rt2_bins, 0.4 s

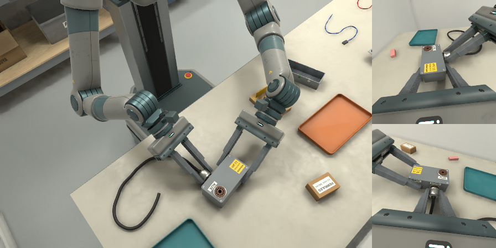R 657 -322 25, 77 13 -63, 17 -99 0, 31. L 706 -253 25, 13 -84 -52, -99 -16 1, 73. Camera 915 -524 787, -46 30 -83, 65 76 -8

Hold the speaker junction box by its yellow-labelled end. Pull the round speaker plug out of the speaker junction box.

0 127 129 128 129 129 118 214 128 128 128 128 128 128 130
